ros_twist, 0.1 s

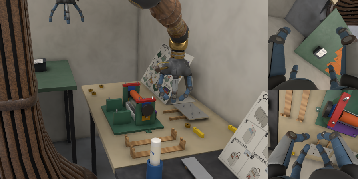R 573 -331 154, -1 -1 -100, 44 90 -1, 42, tips 0 -31 179, 31 0 179, 0 30 179, -31 0 179. L 204 660 383, 0 0 -100, 0 -100 0, 195, tips 0 110 179, 110 0 179, 0 -110 179, -110 0 179. Base. Camera 51 -1338 605, 30 89 -35, 95 -31 2

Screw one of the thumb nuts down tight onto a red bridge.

right_twist: {linear: {x: 0.125, y: -0.035, z: -0.174}, angular: {x: 0.05, y: 0.00, z: 0.37}}
right_gripper: {position: 0.042}
right_thumb: {thumb_x: 0.000, thumb_y: 0.000, thumb_z: 0.000}
right_index: {index_x: 0.000, index_y: 0.000, index_z: 0.000}
right_middle: {middle_x: 0.000, middle_y: 0.000, middle_z: 0.000}
right_ring: {ring_x: 0.000, ring_y: 0.000, ring_z: 0.000}
left_twist: {linear: {x: 0.000, y: 0.000, z: 0.000}, angular: {x: 0.00, y: 0.00, z: 0.00}}
left_gripper: {position: 0.195}
left_thumb: {thumb_x: 0.000, thumb_y: 0.000, thumb_z: 0.000}
left_index: {index_x: 0.000, index_y: 0.000, index_z: 0.000}
left_middle: {middle_x: 0.000, middle_y: 0.000, middle_z: 0.000}
left_ring: {ring_x: 0.000, ring_y: 0.000, ring_z: 0.000}
cmd_vel: {linear: {x: 0.000, y: 0.000}, angular: {z: 0.00}}
